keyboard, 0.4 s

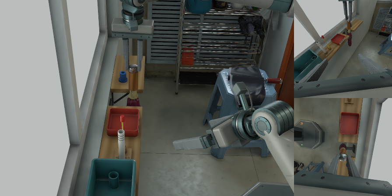R -35 698 1082, 0 100 1, -100 0 10, 30. L 145 687 738, -50 67 55, 76 4 64, 128. Camera 831, 1 61 79, 100 -2 0

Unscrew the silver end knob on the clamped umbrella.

R> r1 w1 q44 x30
